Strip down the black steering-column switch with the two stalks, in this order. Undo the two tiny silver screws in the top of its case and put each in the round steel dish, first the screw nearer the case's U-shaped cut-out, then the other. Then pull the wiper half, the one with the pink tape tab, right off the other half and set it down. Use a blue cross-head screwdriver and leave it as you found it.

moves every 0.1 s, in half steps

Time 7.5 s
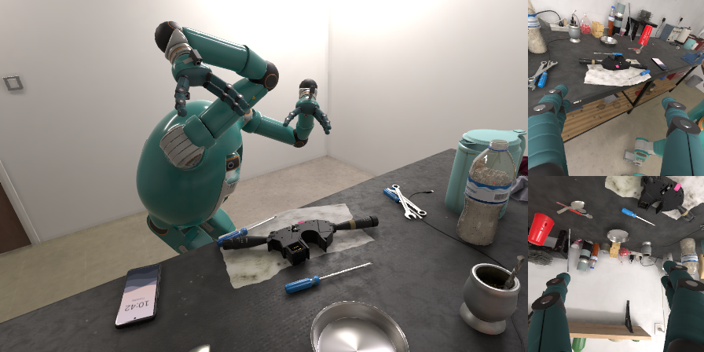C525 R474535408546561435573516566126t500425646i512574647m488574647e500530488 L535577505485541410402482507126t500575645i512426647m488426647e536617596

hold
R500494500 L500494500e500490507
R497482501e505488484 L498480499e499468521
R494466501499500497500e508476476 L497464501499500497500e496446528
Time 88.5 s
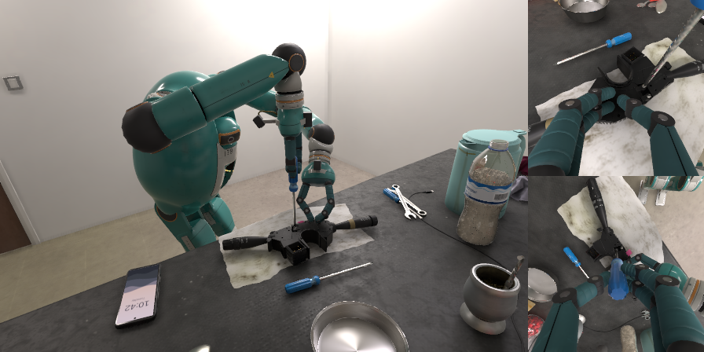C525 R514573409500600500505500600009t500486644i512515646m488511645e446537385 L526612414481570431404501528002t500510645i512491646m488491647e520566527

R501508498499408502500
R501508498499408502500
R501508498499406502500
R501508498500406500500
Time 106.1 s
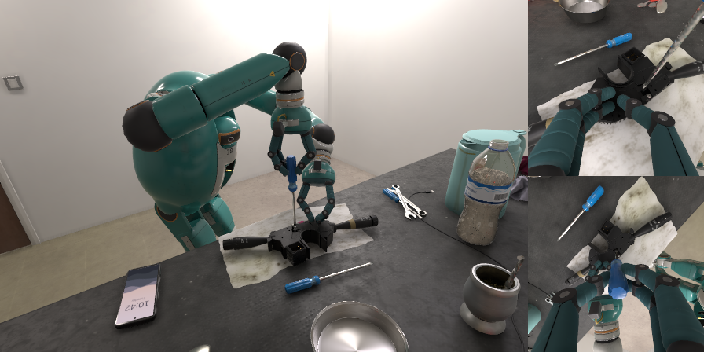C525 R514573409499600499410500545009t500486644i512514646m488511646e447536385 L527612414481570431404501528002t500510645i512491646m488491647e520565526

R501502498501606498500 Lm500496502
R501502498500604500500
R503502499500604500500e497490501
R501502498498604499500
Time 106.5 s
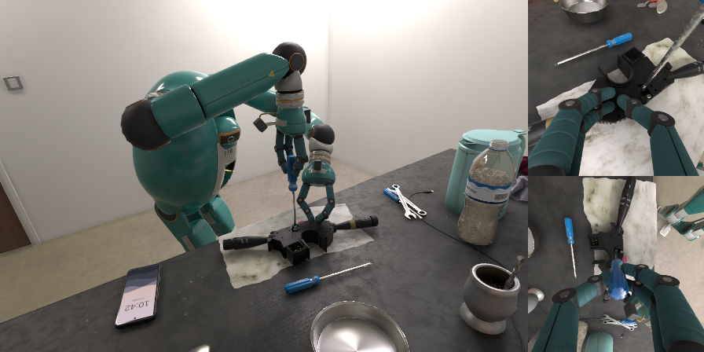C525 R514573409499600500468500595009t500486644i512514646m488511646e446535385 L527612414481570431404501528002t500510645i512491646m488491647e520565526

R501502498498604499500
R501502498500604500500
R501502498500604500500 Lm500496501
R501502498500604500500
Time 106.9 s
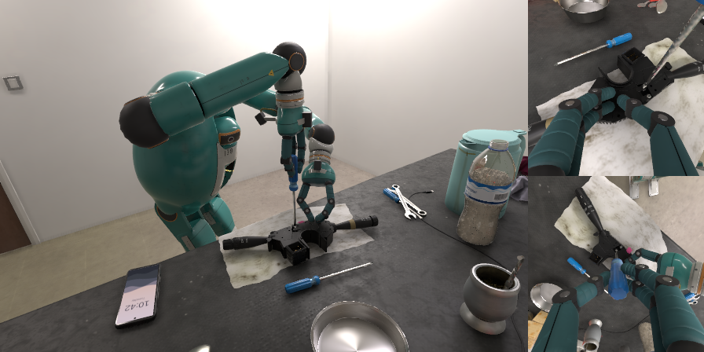C525 R514573409500600500544500590009t500486644i512514646m488511646e446534385 L527612414481570431404501528002t500510645i512491646m488491647e520565526

R501502498500604500500e497492501
R501502498500606500500 L500512500
R501502498500606500500 Lm500496502
R501502498500604500500
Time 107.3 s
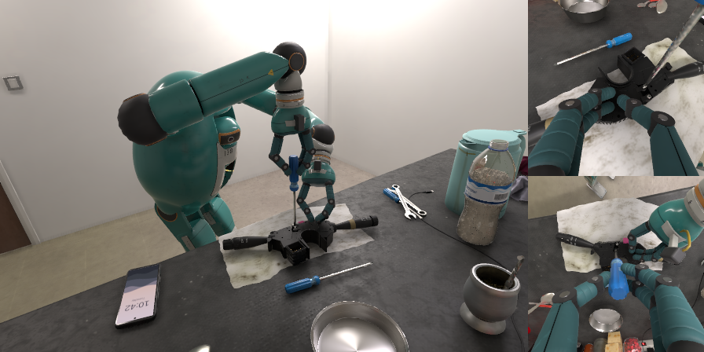C525 R514573409500600500595500532009t500486644i512514646m488511646e445533385 L526612414481570431404501528002t500510645i512491646m488491646e520565526

R501502498500604500500
R501502498500604500500
R500502500500604500500e499490502
R500502500500606500500
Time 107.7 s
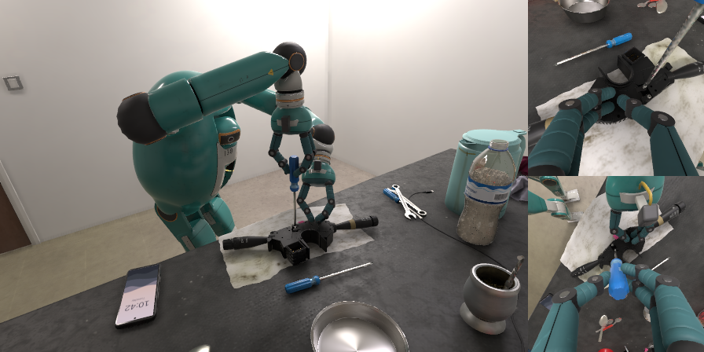C525 R514573409500600500594500466009t500487644i512514646m488511646e445532385 L526612414481570431404501528002t500510645i512491646m488491646e520565526

R500502500500606500500
R501502498500604500500
R501502498500604500500
R501502498500604500500
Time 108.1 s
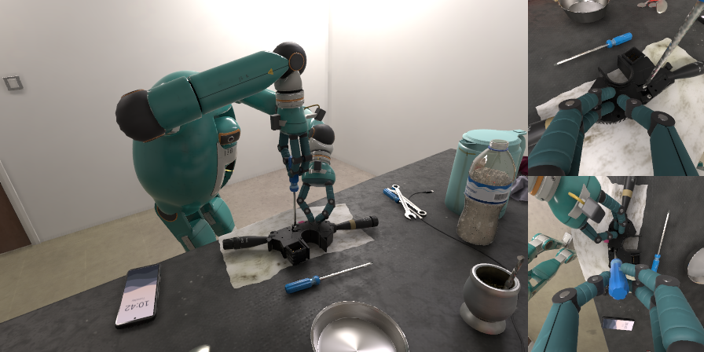C525 R514573409499600500543500410009t500487644i512514646m488511646e445531385 L527612414481570431404501528002t500510645i512491646m488491646e520565526

R501502498500604500500e499490502
R501502498500606500500 Lm500496503
R501500498498606499500 L501514503
R501500498498604499500
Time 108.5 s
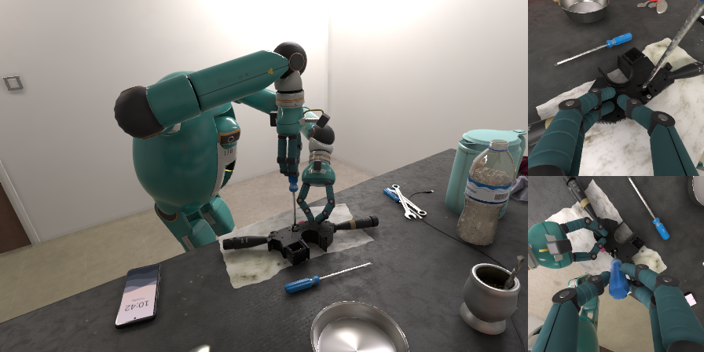C525 R514573409499600500457499410009t500487644i512514646m488511646e445529386 L527612414481570431404501528002t500510645i512491646m488491647e520565526

R503502499501598498500
R503504499501562498500 L500512500
R501508498500522500500 Lm500495502
hold
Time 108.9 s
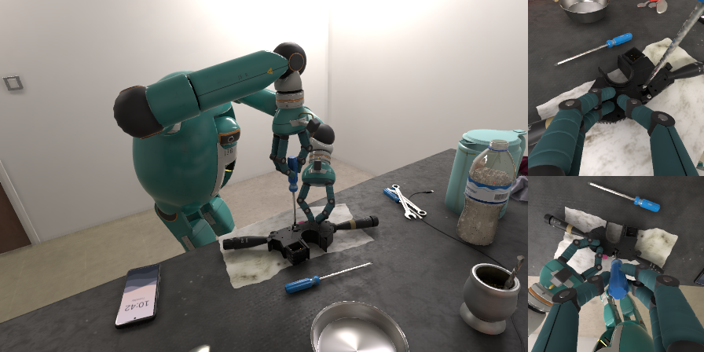C525 R514573409500600500421500439009t500487644i512514646m488511646e444529386 L527612414481570431404501528002t500510645i512491646m488491647e520565526

hold
R501508498500494500500
R501508498500462500500
R501508498500428500500
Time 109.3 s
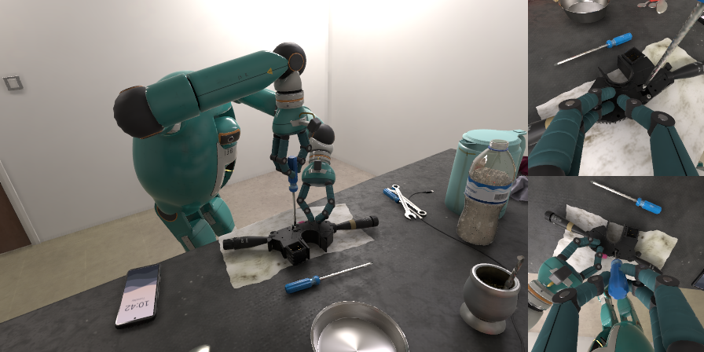C525 R514573409500600500428500430009t500487644i512514646m488511646e444529386 L527612414481570431404501528002t500510645i512491646m488490647e520565526

R501508498499410502500
R501510498501406503500
R501508498502406501500
R500508500502406501500
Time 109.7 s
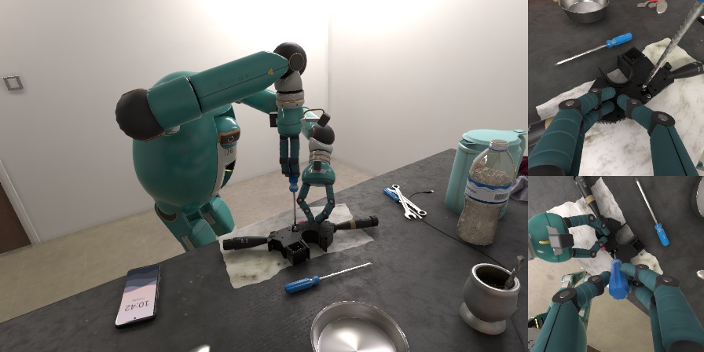C525 R514573409499600500486500401009t500487644i512514646m488511646e445531385 L526612414481570431404501528002t500510645i512491646m488491647e520565526

R500510500500406500500
R502510501500406500500
R501508498501406503500
R501508498501406503500
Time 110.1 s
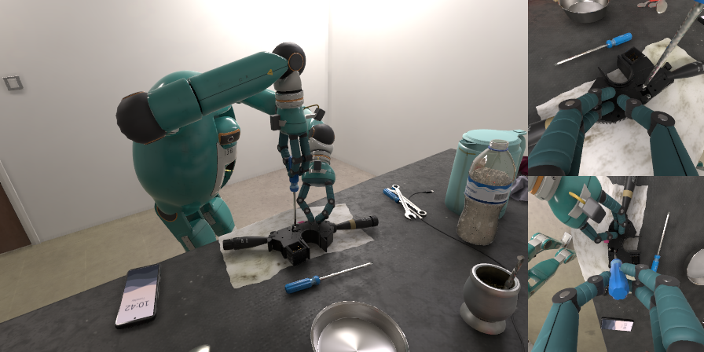C525 R514573409500600499551500414009t500487644i512514646m488511646e445532385 L526612414481570431404501528002t500510645i512491646m488491647e520565526

R501510498502406501500
R500510500502406501500
R500508500499406502500
R500508500499406502500
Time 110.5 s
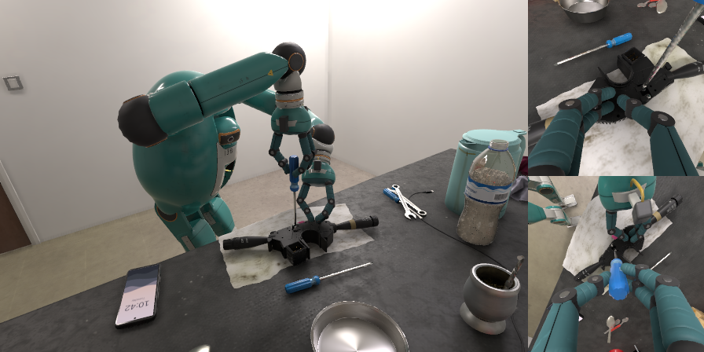C525 R514573409500600499594500465009t500487644i512514646m488511646e446533385 L527612414481570431404501528002t500510645i512491646m488490647e520565526

R501510498501406503500
R501510498501406503500
R500508500501406503500 Lm500496501
R500510500501406503500
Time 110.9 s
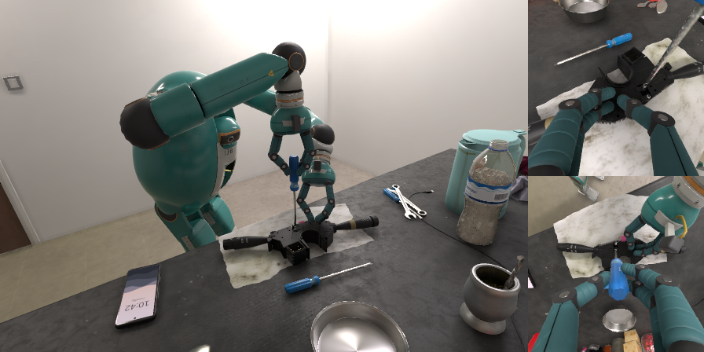C525 R514573409500600499595500532009t500487644i512514646m488511646e446535385 L526612414481570431404501528002t500510645i512491646m488490647e520565526

R501510498501406503500
R499510497501406503500
R500510500501406503500 Lm500497502
R500508500499406502500 L502514501
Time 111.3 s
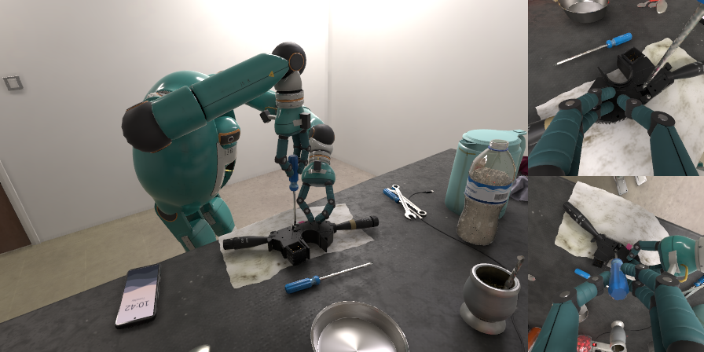C525 R514573409500600500553500585009t500487644i512514646m488511646e447536385 L526612414481570431404501528002t500510645i512491646m488490646e520565526

R501510498499408502500
R499510497499408502500 Lm500497502
R499508497501408503500
R501510498501408503500
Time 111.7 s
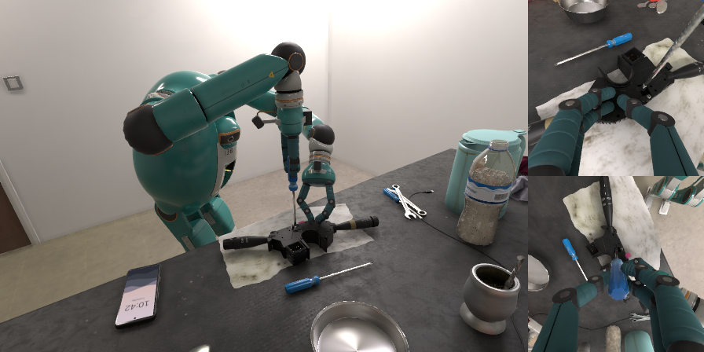C525 R514573409500600500489500599009t500487644i512514646m488511646e447538385 L527612414481570431404501528002t500510645i512491646m488490646e520566526

R501510498499406502500
R501510498499408502500
R501510498499406502500
R501508498499406502500
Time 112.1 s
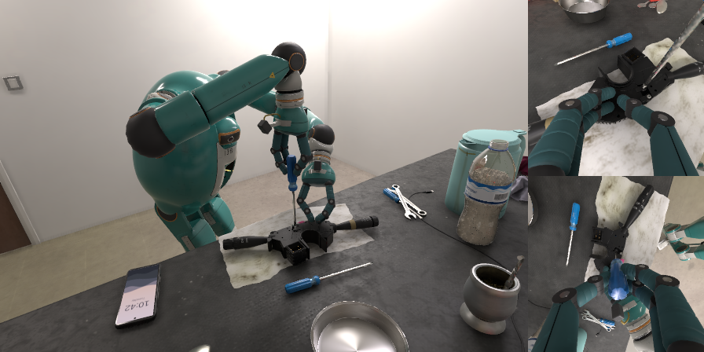C525 R514573409500600500429500570009t500487644i512514646m488511646e448539385 L527612414481570431404501528002t500510645i512491646m488491646e520566526

R501510498501408503500
R501510498502408501500 Lm500497503
R501508498500406500500
R501510498500406500500 L499512502
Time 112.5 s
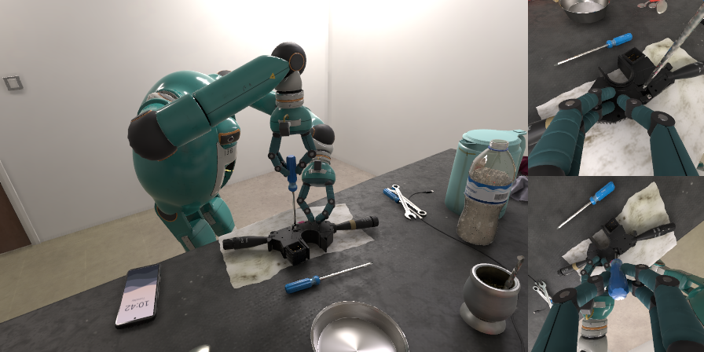C525 R514573409500600500400500509009t500487644i512514646m488511646e448541385 L527612414481570431404501528002t500510645i512491646m488491647e520566526

R501510498499428502500 L499514502
R501510498499464502500 Lm500496502
R501510498500488500500 L500514500
hold
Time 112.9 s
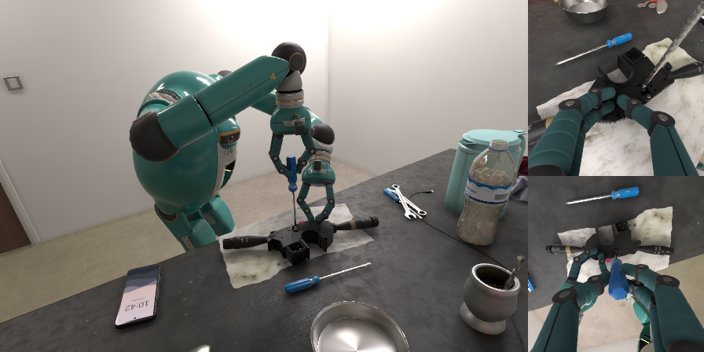C525 R514573409500600499403500477009t500487644i512514646m488511646e448541385 L526612414481570431404501528002t500510645i512491646m488491647e520565526

Lm500496501
R503506499
R503502499e496490500
R501500498500524500500e488470500 L500512500
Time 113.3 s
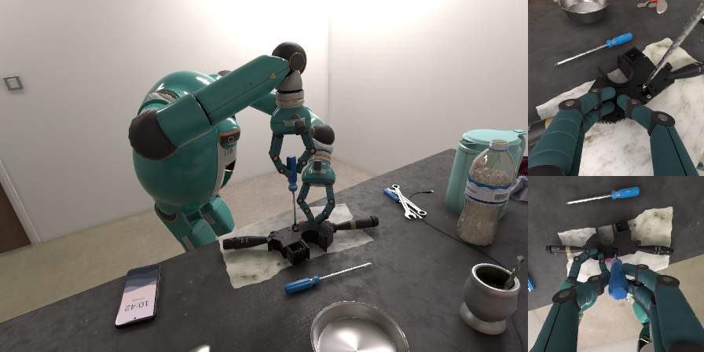C525 R514572409499600500402499479009t500487644i512514646m488511646e448540385 L527612414481570431404501528002t500510645i512491646m488491646e520565526

R501500498500566500500e486464500
R501500498500598500500
R501500498499608497500
R501502498499610497500
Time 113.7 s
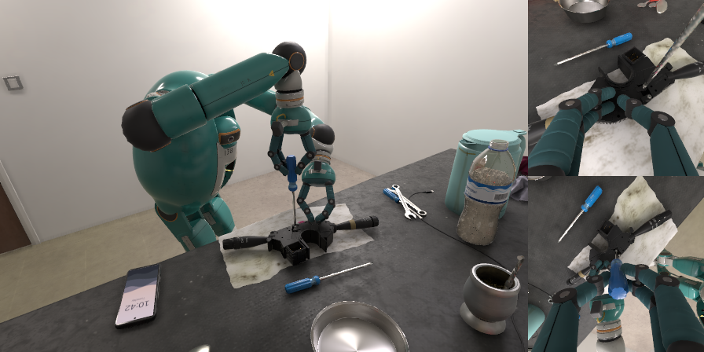C525 R514572409500600500412500548009t500487644i512514646m488511646e446536385 L527612414481570431404501528002t500510645i512491646m488491646e520565526

R501502498500610500500e496492500 L499512502
R501502498500610500500
R501500498500610500500
R501500498500610500500 L502514501
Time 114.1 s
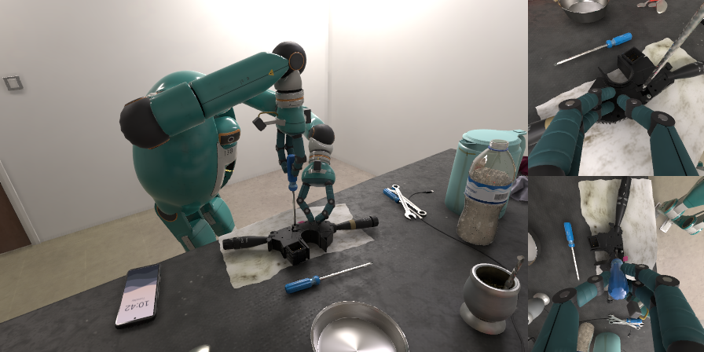C525 R514572409499600500466500594009t500487644i512514646m488511646e446534385 L526612414481570431404501528002t500510645i512491646m488491646e520565526

R501502498500610500500
R501502498498610499500e497492501
R501502498498610499500
R501502498500608500500 Lm500496503
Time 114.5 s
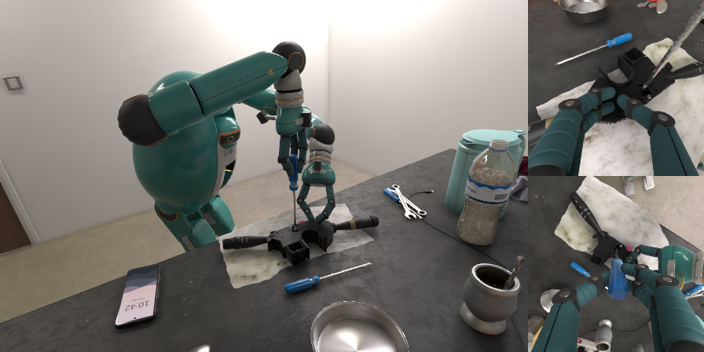C525 R514572409500600500555500584009t500487644i512514646m488511646e445533385 L527612414481570431404501528002t500510645i512491646m488491646e520565526

R501502498500608500500 L499512502
R501500498500610500500e497492501 Lm500495503
R501500498500610500500
R500502500500610500500t500522489m500484493 L500514500
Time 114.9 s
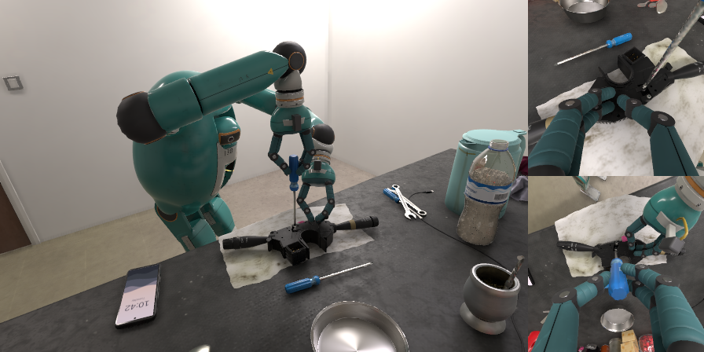C525 R514572409500600500599501517009t500487644i512514646m488511646e445532385 L526612414481570431404501528002t500510645i512491646m488491647e520565526

R502502501500610500500
R501504498500586500500
R501506498500540500500 L499512502m500495502
R501508498500510500500
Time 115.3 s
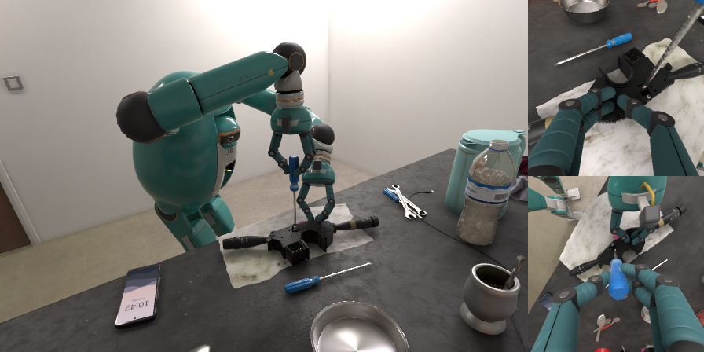C525 R514573409500600500595500469009t500486644i512514646m488511646e445532385 L526612414481570431404501528002t500510645i512491646m488491647e520565526

hold
hold
hold
R500508500501476503500
R500508500501440503500
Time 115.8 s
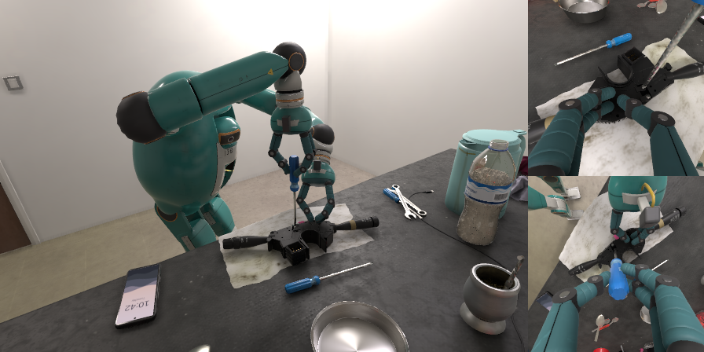C525 R514573409500600500597500474009t500486644i512514646m488511646e445532385 L526612414481570431404501528002t500510645i512491646m488490647e520565526

R501508498502418501500 Lm500497501
R501508498500412500500
R499508497499410502500
R500508500501408503500 L502512501
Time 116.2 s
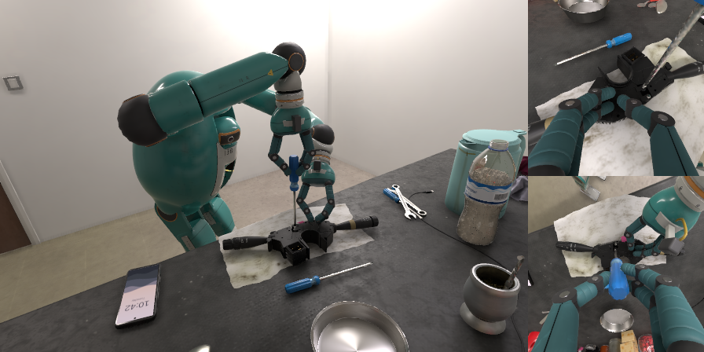C525 R514573409500600500596500527009t500487644i512514646m488510645e446533385 L526612414481570431404501528002t500510645i512491646m488490647e520565526

R501510498501408503500
R499510497501408503500
R498508499501408503500
R500508500499408502500 Lm500497502
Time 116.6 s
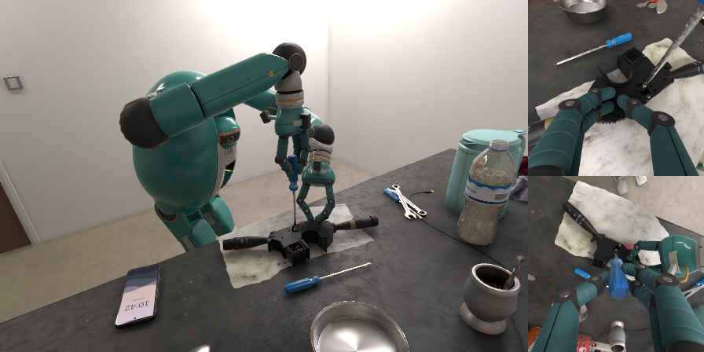C525 R514573409500600500559500580008t500486644i512514646m488509645e446535385 L526612414481570431404501528002t500510645i512491646m488490646e520565526

R501508498499408502500
R501510498501408503500
R499510497501408503500
R498510499499408502500m500487495
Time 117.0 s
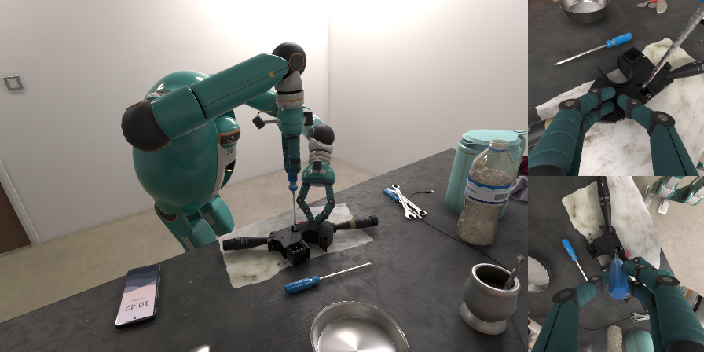C525 R514573409500600500490500600008t500486644i512514646m488509645e446536385 L526612414481570431404501528002t500510645i512491646m488491647e520565526

R498508499499408502500
R501508498499408502500
R502510497499406502500 L502514501
R501510498499408502500
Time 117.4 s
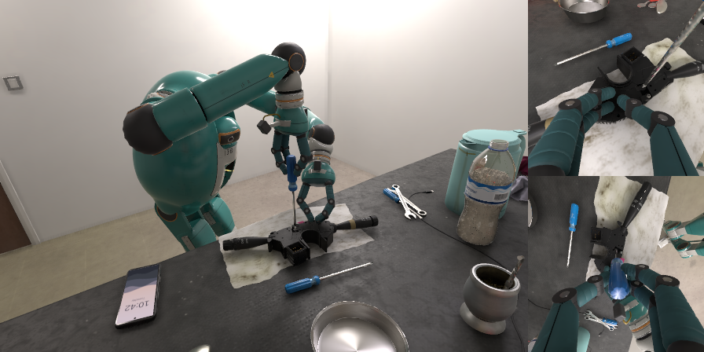C525 R514573409500600500431500572008t500486644i512515646m488509645e447537385 L526612414481570431404501528002t500510645i512491646m488491647e520565526

R499508497499408502500
R499508497499408502500
R501508498499408502500
R501510498499408502500
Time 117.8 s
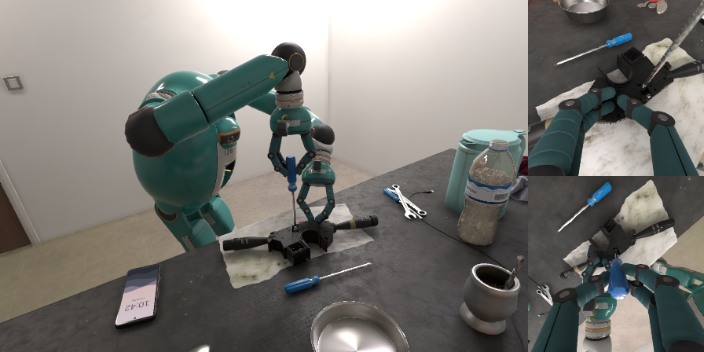C525 R513573409500600500403500523008t500486644i512514646m488509645e447539385 L526612414481570431404501528002t500510645i512491646m488491646e520566526

R502510497499416502500
R502510497500448500500
R501510498500480500500
hold
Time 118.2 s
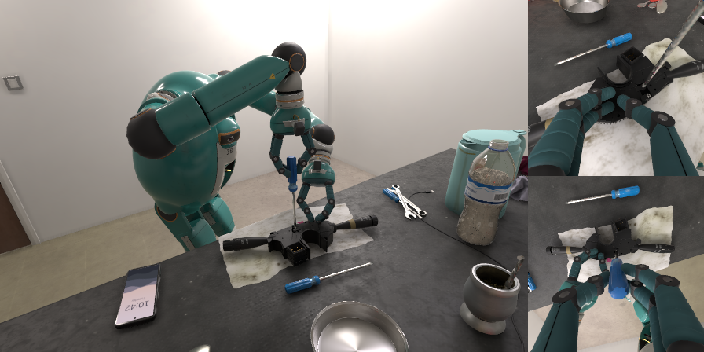C525 R514573409500600500403500478008t500486644i512515646m488509645e448540385 L526612414481570431404501528002t500510645i512491646m488491647e520565526

hold
R502508497500512500500e491484499
R502508497500528500500e493480500
R501508498498536499500e497490501
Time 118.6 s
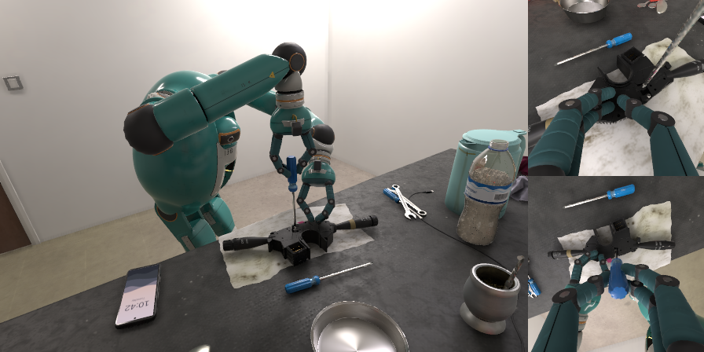C525 R514573409499600500401499485008t500486644i512514646m488509645e447537385 L526612414481570431404501528002t500510645i512491646m488491646e520566526

R501510498498536499500e496496500
R502510497500522500500
hold
hold
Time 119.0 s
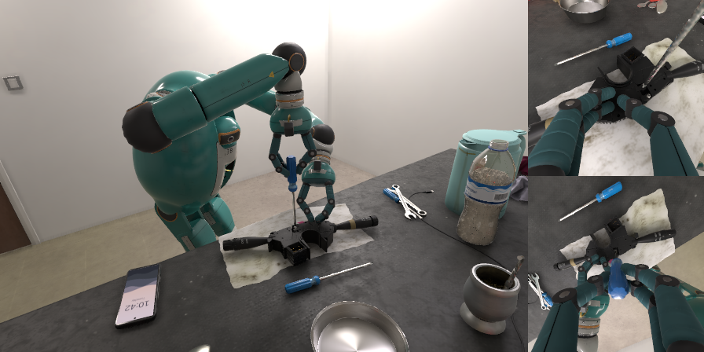C525 R514573409499600500400499506008t500486644i512514646m488509645e447536385 L526612414481570431404501528002t500510645i512491646m488491647e520565526

hold
R501502498 L500504500t500509500i500491500m500487502
R501496498 L501494503t500517500i500483500m500477501
R501488498 L505478510m500474500
R501478498 L506462520m500482499
